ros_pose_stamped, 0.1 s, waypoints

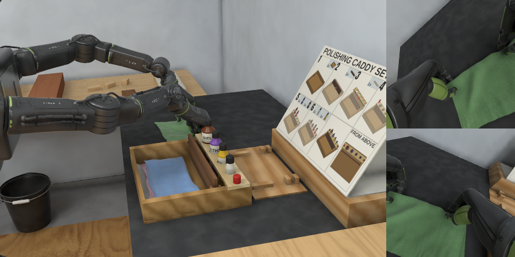R 647 171 21, -2 35 -94, 100 2 -1, 0, tips 15 39 125, 16 53 126, 6 45 63, -10 43 56, -22 42 50. L 632 331 18, -16 -6 -99, -99 -3 16, 8, tips 15 -31 124, 15 -64 126, 6 -43 74, -10 -40 66, -22 -39 59. Base. Camera 371 -1125 591, 19 90 -39, 97 -22 -5
right_pose: {position: {x: 0.6470, y: 0.1706, z: 0.0212}, orientation: {x: -0.691, y: -0.701, z: -0.120, w: 0.130}}
right_gripper: {position: 0.0000}
right_thumb: {thumb_x: 0.0147, thumb_y: 0.0390, thumb_z: 0.1250}
right_index: {index_x: 0.0163, index_y: 0.0531, index_z: 0.1260}
right_middle: {middle_x: 0.0064, middle_y: 0.0451, middle_z: 0.0627}
right_ring: {ring_x: -0.0100, ring_y: 0.0432, ring_z: 0.0558}
right_little: {little_x: -0.0220, little_y: 0.0418, little_z: 0.0505}
left_pose: {position: {x: 0.6318, y: 0.3315, z: 0.0178}, orientation: {x: 0.718, y: -0.690, z: -0.038, w: 0.077}}
left_gripper: {position: 0.0075}
left_thumb: {thumb_x: 0.0152, thumb_y: -0.0309, thumb_z: 0.1244}
left_index: {index_x: 0.0154, index_y: -0.0637, index_z: 0.1256}
left_middle: {middle_x: 0.0063, middle_y: -0.0432, middle_z: 0.0742}
left_ring: {ring_x: -0.0096, ring_y: -0.0402, ring_z: 0.0661}
left_little: {little_x: -0.0215, little_y: -0.0390, little_z: 0.0594}
base: {forward: 0.0000, left: 0.0000, turn_left: 0.000}

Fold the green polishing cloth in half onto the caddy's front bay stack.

right_pose: {position: {x: 0.6470, y: 0.1703, z: 0.0208}, orientation: {x: -0.692, y: -0.700, z: -0.121, w: 0.130}}
right_thumb: {thumb_x: 0.0156, thumb_y: 0.0527, thumb_z: 0.1203}
right_index: {index_x: 0.0182, index_y: 0.0403, index_z: 0.1212}
right_middle: {middle_x: 0.0064, middle_y: 0.0451, middle_z: 0.0626}
right_ring: {ring_x: -0.0101, ring_y: 0.0435, ring_z: 0.0557}
right_little: {little_x: -0.0214, little_y: 0.0415, little_z: 0.0507}
left_pose: {position: {x: 0.6335, y: 0.3311, z: 0.0170}, orientation: {x: 0.718, y: -0.690, z: -0.038, w: 0.077}}
left_gripper: {position: 0.0000}
left_thumb: {thumb_x: 0.0153, thumb_y: -0.0361, thumb_z: 0.1244}
left_index: {index_x: 0.0164, index_y: -0.0563, index_z: 0.1256}
left_middle: {middle_x: 0.0062, middle_y: -0.0432, middle_z: 0.0743}
left_ring: {ring_x: -0.0097, ring_y: -0.0403, ring_z: 0.0656}
left_little: {little_x: -0.0211, little_y: -0.0398, little_z: 0.0588}
base: {forward: -0.0003, left: -0.0006, turn_left: 0.000}
